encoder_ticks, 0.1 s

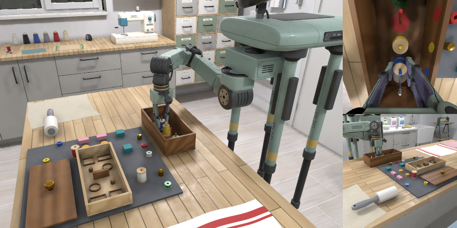R joints 90 101 -69 136 -67 96 -41, 516 -101 44, 0 0 -100, 100 0 0, 28. Torso joints 618. Base. Camera 871 841 585, -35 -82 -45, -92 39 0
3073,3202,1262,3597,1285,3137,1583,28,618,0,0,2048

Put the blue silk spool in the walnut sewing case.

3074,3201,1260,3598,1284,3136,1584,40,618,0,0,2048
